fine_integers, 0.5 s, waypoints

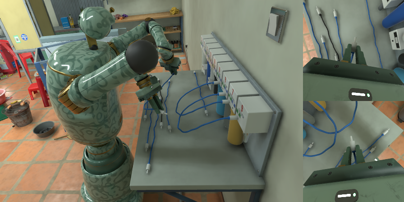R 381 -124 172, 40 -30 -87, -60 -80 1, 14. L 461 262 172, 22 45 -86, 89 -45 -2, 14. Base. Camera 439 -826 664, -11 84 -53, 99 6 -11
38067,-12414,17233,27336,-9098,7295,1447,46132,26206,17195,-23797,-14493,-6278,1405,0,0,0

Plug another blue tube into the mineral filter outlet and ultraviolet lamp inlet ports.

49087,-17755,24033,29229,-4307,7771,34,52704,11566,24610,-28236,-7087,-7481,33,4,0,0
